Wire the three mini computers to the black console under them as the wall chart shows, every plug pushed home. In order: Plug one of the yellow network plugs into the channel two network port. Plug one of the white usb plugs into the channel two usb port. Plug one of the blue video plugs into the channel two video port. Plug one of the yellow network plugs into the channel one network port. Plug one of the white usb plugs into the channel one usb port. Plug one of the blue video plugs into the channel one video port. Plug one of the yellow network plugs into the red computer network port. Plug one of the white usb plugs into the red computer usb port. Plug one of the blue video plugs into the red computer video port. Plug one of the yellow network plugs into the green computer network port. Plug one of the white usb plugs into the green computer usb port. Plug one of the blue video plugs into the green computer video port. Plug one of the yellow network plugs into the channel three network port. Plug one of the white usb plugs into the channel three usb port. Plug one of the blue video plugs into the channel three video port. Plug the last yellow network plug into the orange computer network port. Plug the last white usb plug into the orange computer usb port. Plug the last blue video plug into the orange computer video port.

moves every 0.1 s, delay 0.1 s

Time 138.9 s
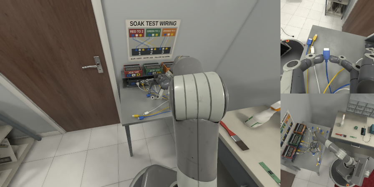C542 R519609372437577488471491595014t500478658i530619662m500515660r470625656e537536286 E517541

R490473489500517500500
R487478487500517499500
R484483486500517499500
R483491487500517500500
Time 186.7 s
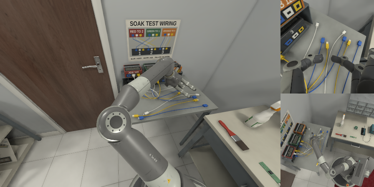C542 R577611398556577532558491419021t500477658i530624657m500521660r470625657e485569290 E517541

R544516491500516499500
R542518491499516500500
R540518492500515500500
R534518493500514499500
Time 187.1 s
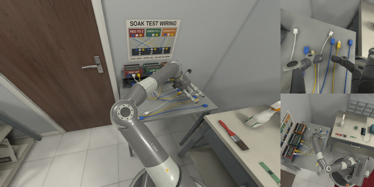C542 R596618394562577516536490407021t500477658i530624657m500521660r470625657e491577304 E517541

R526518494500511499500
R518516496500508500500
R513512497500506500500
R507509498500504500500
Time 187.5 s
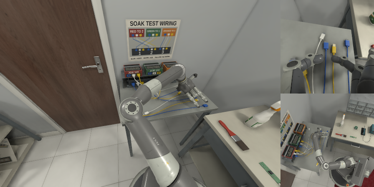C542 R607626392564576506521490403021t500477658i530624657m500521660r470625657e496584314 E517541

R503505498500502500500
R502502498
hold
hold
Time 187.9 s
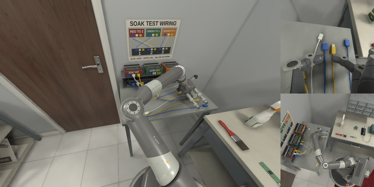C542 R608628392565576504518489402021t500477658i530624657m500521660r470625657e498586316 E517541

hold
hold
hold
R501501499
R501502500
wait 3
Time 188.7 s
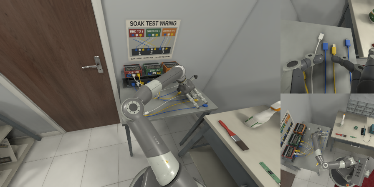C542 R608628392565576504518489402021t500477658i530624657m500521660r470625657e498586316 E517541

R502504498500499500500t500495500m500505500
R504508498
R506514499501498500500
R506517500501497500500
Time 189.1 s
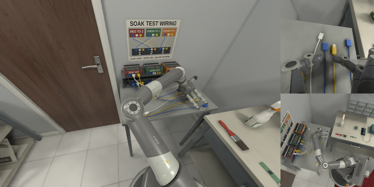C542 R609630392565576504519489402029t500473658i530624657m500525660r470625657e497587316 E517541

R503513499
R502508499
R505504500
R509501501
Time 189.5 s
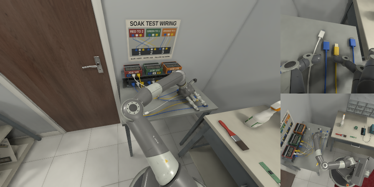C542 R611636392565576506521490403031t500472658i530624657m500526660r470625657e497589317 E517541

R514500502
R518500503
R516502503
R511504502
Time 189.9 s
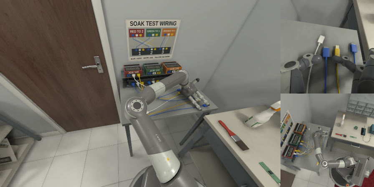C542 R617636394565576506521490403031t500472658i530624657m500526660r470625657e501588320 E517541

R505504500
R502505498
R501505498
Rr500499501
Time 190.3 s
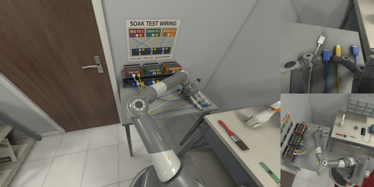C542 R619636395565576506521490403030t500472657i530624657m500526660r470625657e503588321 E517541

hold
Rt500500501
Rt500505501m500496500r500500499
Rm500495500
hold
